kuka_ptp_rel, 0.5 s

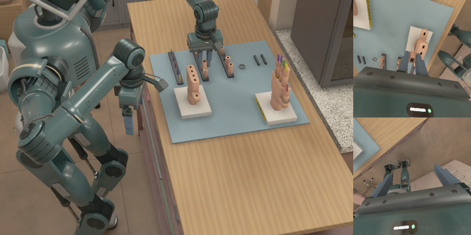R joints 129 64 -92 110 -61 114 -128, 352 -298 1218, 0 0 -100, 0 -100 0, 110. L joints 119 24 -115 85 118 -81 -16, 501 108 1089, 0 0 -100, -94 -34 -1, 18. Torso joints 423. Base. Camera 619 -1283 2215, -11 70 -70, 99 15 0

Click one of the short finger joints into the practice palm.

L: PTP_REL {A1 -4.90, A2 -7.11, A3 -1.12, A4 0.52, A5 -2.38, A6 6.52, A7 6.87}
L: GRIP(0.3)
